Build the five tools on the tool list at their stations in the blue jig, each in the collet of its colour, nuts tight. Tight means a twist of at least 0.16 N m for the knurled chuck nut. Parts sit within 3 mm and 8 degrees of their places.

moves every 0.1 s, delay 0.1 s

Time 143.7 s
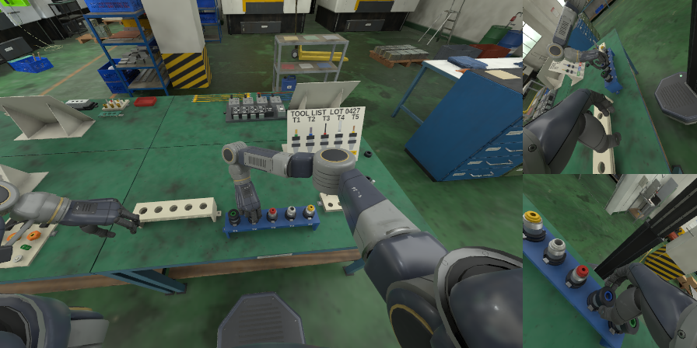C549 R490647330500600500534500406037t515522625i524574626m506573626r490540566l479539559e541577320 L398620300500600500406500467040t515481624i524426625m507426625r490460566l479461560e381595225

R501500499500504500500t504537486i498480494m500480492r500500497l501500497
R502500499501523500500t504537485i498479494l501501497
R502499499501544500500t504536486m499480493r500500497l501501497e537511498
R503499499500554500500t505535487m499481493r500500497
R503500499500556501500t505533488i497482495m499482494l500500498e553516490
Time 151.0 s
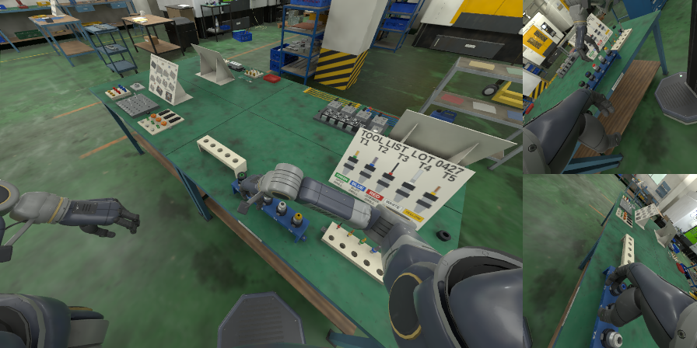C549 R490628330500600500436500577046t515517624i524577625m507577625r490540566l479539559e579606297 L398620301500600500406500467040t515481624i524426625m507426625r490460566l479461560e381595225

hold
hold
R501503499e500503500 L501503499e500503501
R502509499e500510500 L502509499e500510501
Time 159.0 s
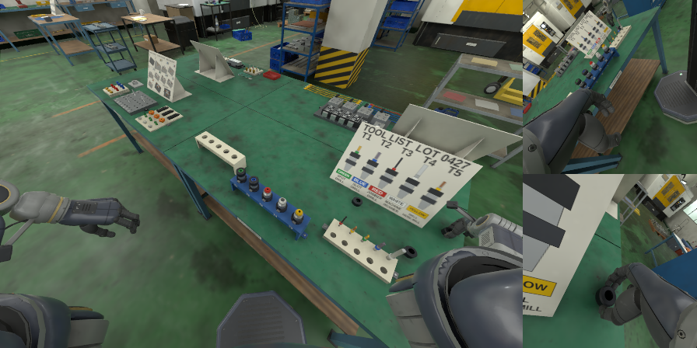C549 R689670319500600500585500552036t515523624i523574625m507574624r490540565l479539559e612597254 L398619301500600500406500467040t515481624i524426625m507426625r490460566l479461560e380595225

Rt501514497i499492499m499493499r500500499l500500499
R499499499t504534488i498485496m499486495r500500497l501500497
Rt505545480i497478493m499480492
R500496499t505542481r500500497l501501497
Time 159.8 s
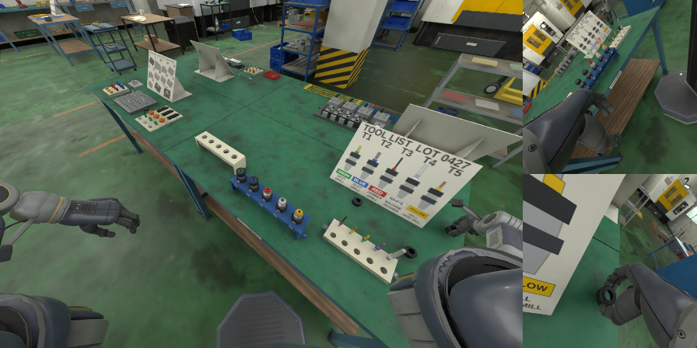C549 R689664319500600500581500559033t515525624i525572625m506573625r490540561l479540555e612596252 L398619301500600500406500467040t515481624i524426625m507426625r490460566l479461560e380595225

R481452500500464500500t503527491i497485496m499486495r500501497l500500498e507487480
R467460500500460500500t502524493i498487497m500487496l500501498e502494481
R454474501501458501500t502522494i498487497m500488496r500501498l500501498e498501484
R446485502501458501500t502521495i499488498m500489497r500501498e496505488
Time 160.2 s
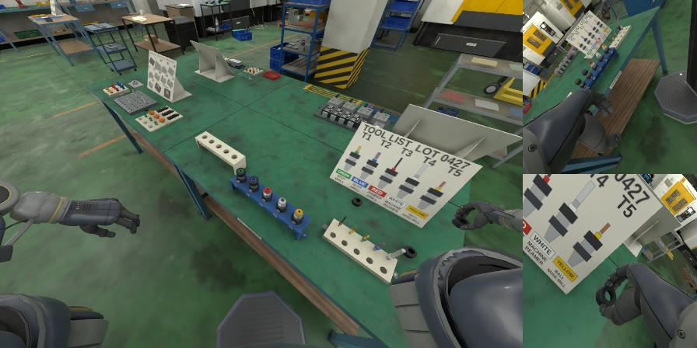C549 R679646319501600500538500593034t515524624i524572625m506573625r490541558l478540552e614592243 L398620301500600500406500467040t515481624i524426625m507426625r490460566l479461560e380595225

R443491502500458501500t502522494l500501499e496505492
R442493502500459501500t503523493i499488497r500501499e498504497
R442494502500459501500e499502501
R442493501500458501500e500500506
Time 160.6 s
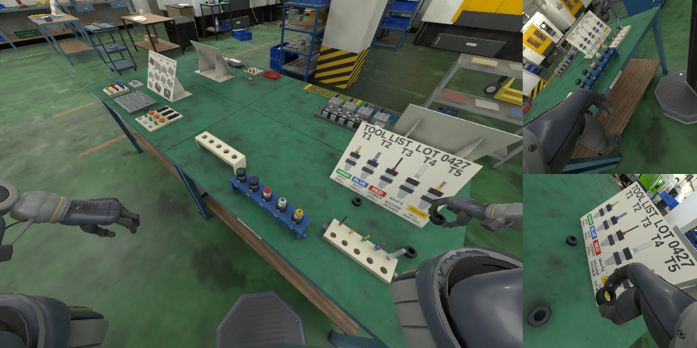C549 R654642321501600500476500597034t515524624i524572626m506573625r490542556l478542551e613594239 L398619301500600500406500467040t515481624i524426625m507426625r490460566l479461560e380595225

R442493501500458501500t503526492i498487497m500487496r499501500e502499510
R442494502499459501500t503528491i498485496m500486495e502499512
R442494502499459501500e503498516
R442494502500459501500e503497519
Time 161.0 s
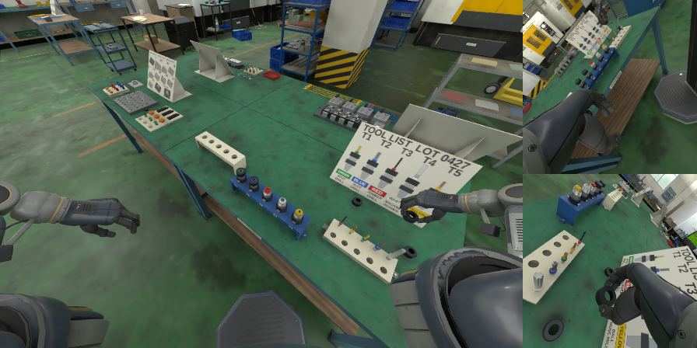C549 R629639322501600500423501564034t515524624i524572625m507573625r490542556l478542551e613594242 L398620301500600500406500467040t515481624i524426625m507426625r490460566l479461560e380595225

R443494502500459501500e502497522
R443494501499459501500e502496526
R442493501499458501500e501496530
R443493502500458501500e503488533
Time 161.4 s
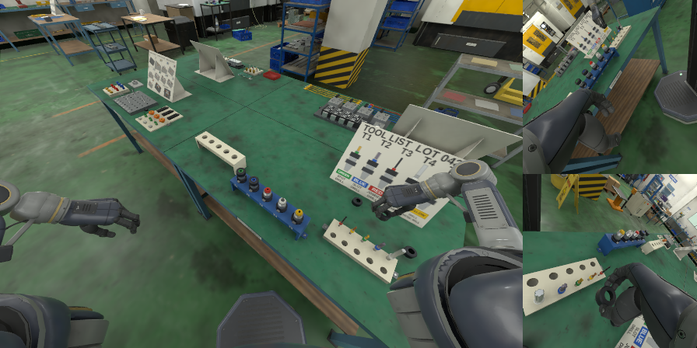C549 R604637323501600500400501506034t515524624i524572625m507573625r490543556l478542551e614593250 L398620301500600500406500467040t515481624i524426625m507426625r490460566l479461560e380595225

R443493502500459501500e507474536
R443494501499460500500t503527492i498486497m499487496e505468542
R443494501499460500500e498468549
R443493501500460501500e490470554
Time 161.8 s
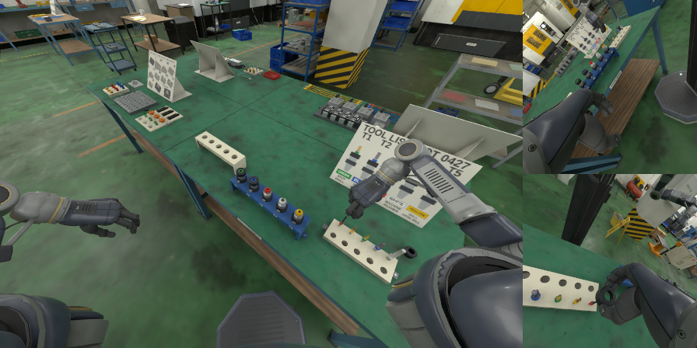C549 R578634324501600500416501445034t515524624i524572625m506573625r490543556l478542551e616584266 L398620301500600500406500467040t515481624i524426625m507426625r490460566l479461560e380595225

R444493501500460501500e481472557
R444494501500459501500t502525492i498487497m500488496e471475559
R444494502500460500500e461476559
R448495501500460500500t502524493e454474555
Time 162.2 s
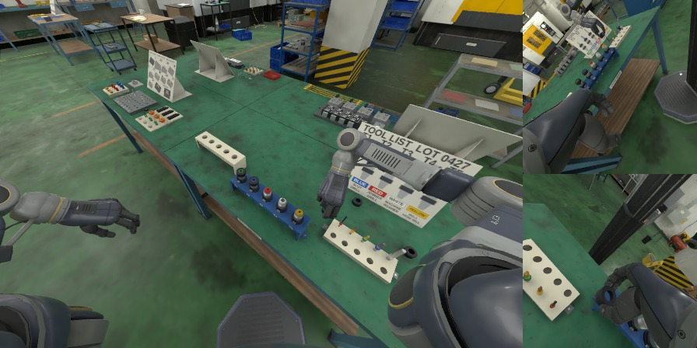C549 R553632325500600500466500406034t515524624i524572625m506573625r490543556l478542551e608571291 L398620300500600500406500467040t515481624i524426625m507426625r490460566l479461560e381595225

R454498501500460501500e450479547
R463501501500466501500t502525493e455491534
R475504499500476500500e468500520
R487505499500486500500e480502511
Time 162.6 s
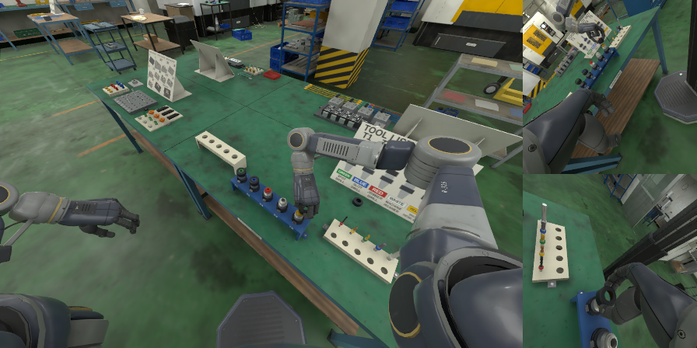C549 R535632326500600500520500402034t515523624i524572625m506573625r490543556l478542551e589563311 L398620300500600500406500467040t515481624i524426625m507426625r490460566l479461560e381595224

R496503499500494501500
hold
hold
R501499499
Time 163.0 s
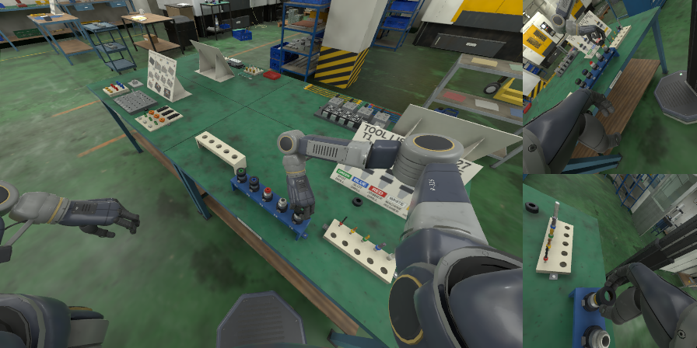C549 R532633326500600500529500404034t515523624i524572625m506573625r490543556l478542551e583563314 L398620300500600500406500467040t515481624i524426625m507426625r490460566l479461560e381595224

hold
hold
hold
R502500499
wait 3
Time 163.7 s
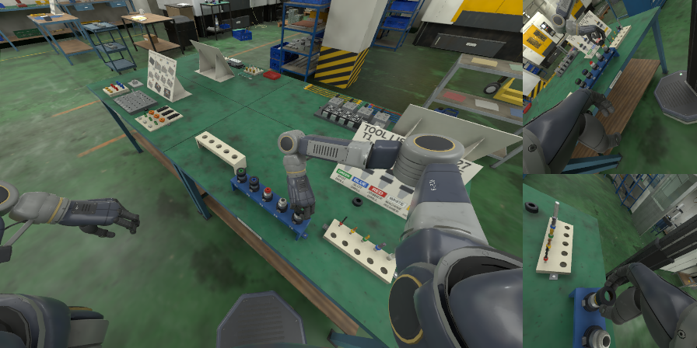C549 R532633326500600500529500404034t515523624i524572625m506573625r490543556l478542551e583563314 L398620300500600500406500467040t515481624i524426625m507426625r490460566l479461560e381595225

R501501499
R501503499
R501506499
R501508499
R501508499
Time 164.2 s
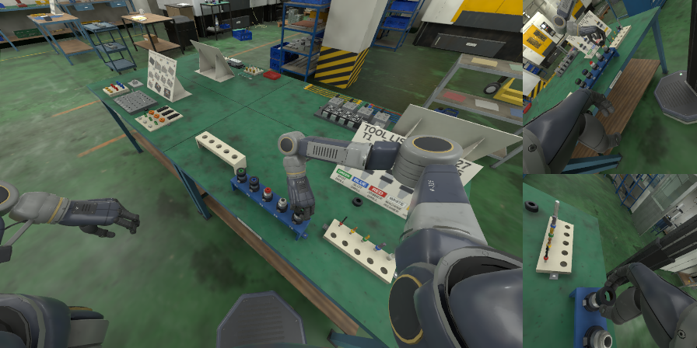C549 R532635326500600499529500404034t515523624i524572625m506573625r490543556l478542551e583564314 L398620300500600500406500467040t515481624i524426625m507426625r490460566l479461560e381595225

R501508499
R501507499
R501505499
hold
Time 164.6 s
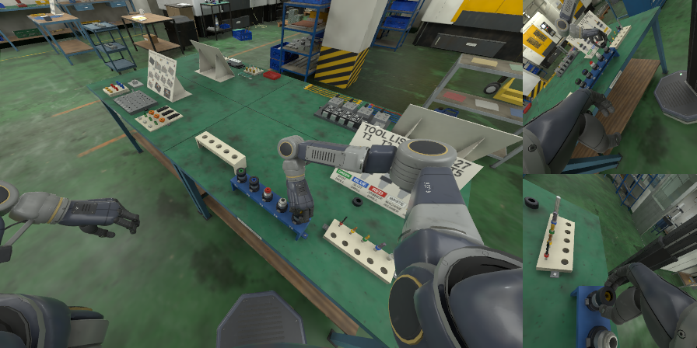C549 R532639326500600500529500404034t515523624i524572625m506573625r490543556l478542551e583567314 L398620300500600500406500467040t515481624i524426625m507426625r490460566l479461560e381595224

hold
R501501499500524500500e512504493
R501501499500548500500
R501501498500555500500e535511475
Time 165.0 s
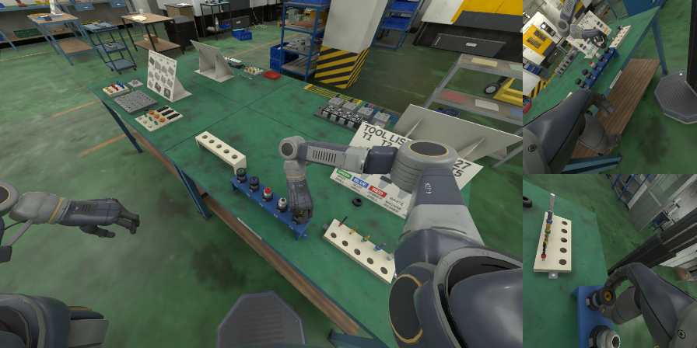C549 R533639326500600500514500401034t515524624i524572625m506573625r490543556l478542551e585567313 L398620300500600500406500467040t515481624i524426625m507426625r490460566l479461560e381595225

R501501498500555500500
R501501499500556500500e539509463
R500501499500556501500
R500501499501556501500e535505455
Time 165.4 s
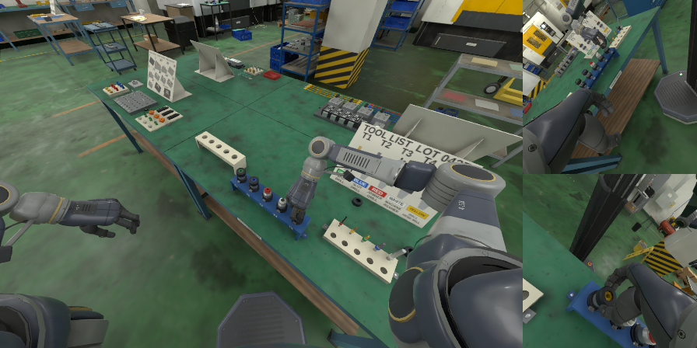C549 R533639326501600500436500423034t514523624i524572625m506573625r490543556l478542551e601572300 L398620300500600500406500467040t515481624i524426625m507426625r490460566l479461560e381595225

R500501499501556500500t504526492
R501501500500552500500e525493461
R501501500500549501500
R501501500501543500500
